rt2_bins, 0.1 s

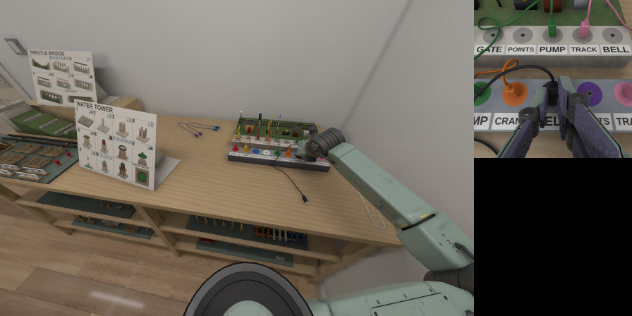R 804 -189 72, 67 0 -74, -1 -100 -1, 11. Base. Camera 237 13 534, 73 11 -68, 15 -99 0

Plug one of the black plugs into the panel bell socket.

0 128 128 126 128 136 128 255 128 128 128
